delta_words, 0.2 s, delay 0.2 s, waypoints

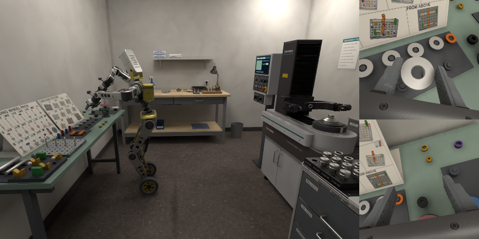R -857 287 2005, -74 67 1, 1 0 100, 71. L -806 372 1697, -65 65 40, 53 1 85, 51. Base. Camera 501, 0 27 96, 100 0 0

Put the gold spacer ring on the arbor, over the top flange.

R left 42 up 20 away 5 tipaway 1 ccw 3 close 6 L right 2 up 40 away 39 ccw 4 close 10 B500500500
